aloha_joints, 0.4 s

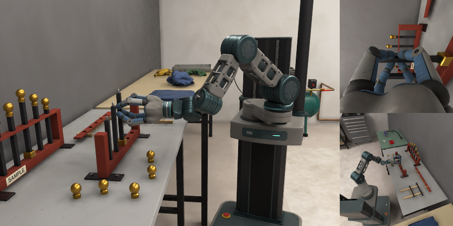R joints -35 71 45 107 57 -44 -87, 521 -424 175, 28 -96 -1, 68 20 -71, 18, tips 0 -18 156, 18 0 156, 0 19 156, -19 0 156. Torso joints 533. Base. Camera 1462 195 452, -88 -40 -26, -40 91 -3
[-0.606, 1.248, 0.786, 1.861, 0.999, -0.769, -1.523, 0.11, 0.000, -0.018, 0.156, 0.018, 0.000, 0.156, 0.000, 0.019, 0.156, -0.019, 0.000, 0.156, 0.533, 0.000, 0.000, 0.000]

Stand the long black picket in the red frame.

[-0.607, 1.249, 0.795, 1.858, 1.005, -0.772, -1.515, 0.02, 0.000, -0.012, 0.154, 0.007, 0.001, 0.151, 0.001, 0.008, 0.151, -0.008, 0.001, 0.151, 0.533, 0.000, 0.000, 0.000]
